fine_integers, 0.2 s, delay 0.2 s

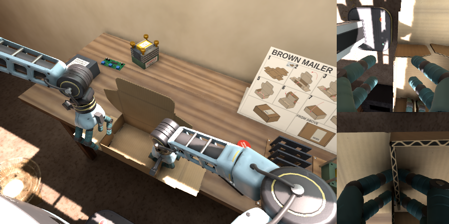R 417 -112 854, 8 2 -100, 0 100 2, 0, tips 18 -2 126, 19 11 126, -19 6 125, -19 -7 125. L 350 108 954, -15 -12 -98, 99 1 -15, 50, tips 18 34 131, 19 -32 131, -19 -32 131, -19 33 131. Base. Camera 172 -205 1512, 55 22 -81, 43 -90 5
41712,-11194,85448,4,30652,238,0,1803,-235,12601,1857,1079,12623,-1857,625,12511,-1857,-716,12501,34963,10764,95362,-21770,-22114,2963,5017,1840,3420,13118,1857,-3217,13105,-1857,-3239,13136,-1857,3349,13119,0,0,0

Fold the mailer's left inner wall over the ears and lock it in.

41585,-11200,84286,40,30591,80,0,1847,803,12148,1857,-455,11986,-1857,-805,11728,-1857,743,11722,36331,20518,92718,-14797,-26716,8973,5014,1833,3315,13110,1857,-3312,13114,-1857,-3329,13145,-1857,3369,13104,-8,-1,-1
